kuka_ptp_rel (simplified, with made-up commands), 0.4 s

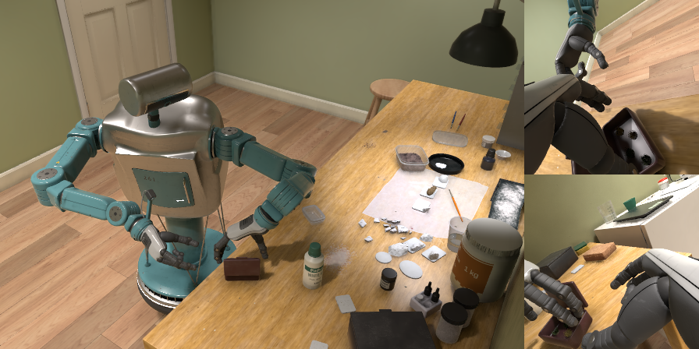R joints 111 3 -88 78 -126 23 -69, 633 232 68, -16 91 -38, 98 18 0, 47, tips 16 5 124, 15 90 125, 6 44 74. L joints 113 57 -64 69 115 -98 -60, 605 356 56, 1 0 -100, -17 98 0, 96, tips 15 12 123, 21 -105 124, 4 -106 125. Torso joints 68. Camera 1485 517 901, -83 -10 -55, -13 99 1

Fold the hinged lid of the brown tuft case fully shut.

R: PTP_REL {A1 -1.26, A2 -1.68, A3 0.24, A4 -1.43, A5 -1.84, A6 0.01, A7 0.57}
R: GRIP(47.7)
L: PTP_REL {A1 3.29, A2 -2.20, A3 0.77, A4 -3.34, A5 -0.55, A6 -3.41, A7 0.97}
L: GRIP(77.0)
L: SET_thumb({thumb_x 0.0, thumb_y -15.9, thumb_z 1.8})
L: SET_index({index_x 0.1, index_y 15.0, index_z 1.8})
L: SET_middle({middle_x -0.1, middle_y 11.0, middle_z 0.0})
